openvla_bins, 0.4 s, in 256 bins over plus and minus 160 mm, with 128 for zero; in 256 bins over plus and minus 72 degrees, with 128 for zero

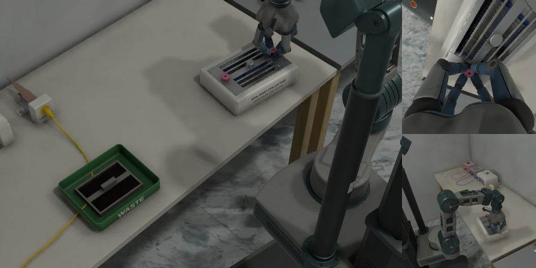R 199 -233 1809, 0 66 75, -45 -67 59, 17, tips 0 -18 157, 18 0 156, 0 19 157, -18 0 156. Camera 1290, 1 -66 -75

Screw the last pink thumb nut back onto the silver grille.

128 128 128 127 183 192 4 128 128 128 128 128 128 128 128 128 128 128 128
